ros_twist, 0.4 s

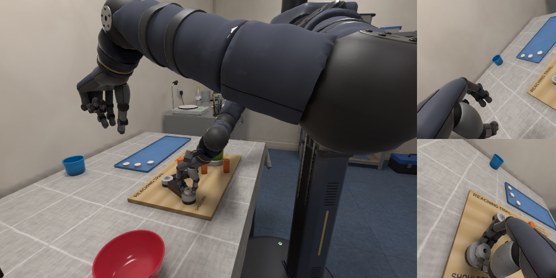R 381 76 800, 1 1 -100, 79 -61 0, 22, tips 14 28 124, 24 65 125, 6 65 125, -10 43 56, -22 42 50. L 519 240 1075, 11 -9 -99, -76 64 -14, 35, tips 15 -21 125, 24 -72 126, 6 -72 126, -10 -40 66, -21 -39 60. Base. Camera 320 685 1185, -2 -95 -32, -100 2 -2

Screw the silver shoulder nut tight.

right_twist: {linear: {x: 0.000, y: 0.000, z: 0.001}, angular: {x: -0.01, y: 0.00, z: 0.08}}
right_gripper: {position: 0.007}
right_thumb: {thumb_x: -0.004, thumb_y: -0.022, thumb_z: 0.008}
right_index: {index_x: 0.001, index_y: 0.011, index_z: 0.004}
right_middle: {middle_x: 0.000, middle_y: 0.009, middle_z: 0.003}
right_ring: {ring_x: 0.000, ring_y: 0.000, ring_z: 0.000}
right_little: {little_x: 0.000, little_y: 0.000, little_z: 0.000}
left_twist: {linear: {x: 0.000, y: 0.000, z: 0.000}, angular: {x: 0.00, y: 0.00, z: 0.00}}
left_gripper: {position: 0.035}
left_thumb: {thumb_x: 0.000, thumb_y: 0.000, thumb_z: 0.000}
left_index: {index_x: 0.000, index_y: 0.000, index_z: 0.000}
left_middle: {middle_x: 0.000, middle_y: 0.000, middle_z: 0.000}
left_ring: {ring_x: 0.000, ring_y: 0.000, ring_z: 0.000}
left_little: {little_x: 0.000, little_y: 0.000, little_z: 0.000}
cmd_vel: {linear: {x: 0.000, y: 0.000}, angular: {z: 0.000}}
